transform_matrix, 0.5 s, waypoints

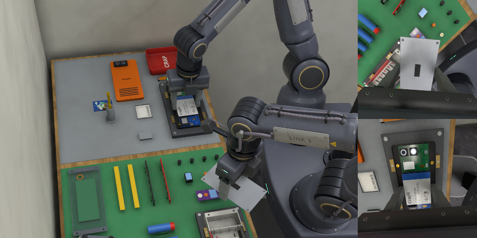R 398 -161 32, 0 0 -100, -99 -16 0, 58. L 311 178 121, 0 0 -100, -68 -73 0, 75. Base. Camera 512 827 1069, -7 -67 -74, -100 5 4
right matrix: 0.156 -0.988 0.002 0.398 -0.988 -0.156 0.000 -0.161 0.000 -0.002 -1.000 0.032; gripper: 0.058
left matrix: 0.734 -0.679 -0.002 0.311 -0.679 -0.734 -0.004 0.178 0.002 0.004 -1.000 0.121; gripper: 0.075
base: 0.000 0.000 0.000

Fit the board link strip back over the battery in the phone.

right matrix: 0.160 -0.987 -0.003 0.399 -0.987 -0.160 0.000 -0.161 0.000 0.003 -1.000 0.046; gripper: 0.073
left matrix: 0.734 -0.679 -0.002 0.311 -0.679 -0.734 -0.004 0.178 0.001 0.004 -1.000 0.121; gripper: 0.065
